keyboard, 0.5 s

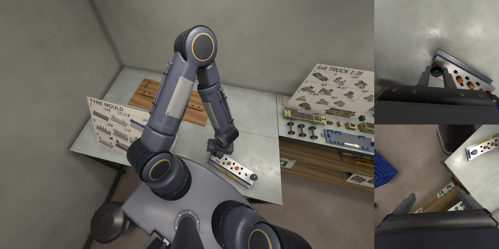R 558 420 -13, 0 100 0, -62 0 78, 110. L 146 716 223, 0 100 0, 99 0 -16, 31. Base. Head 35 61. Camera 1577, 0 88 48, 100 0 0

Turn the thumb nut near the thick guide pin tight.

L> e18 x31
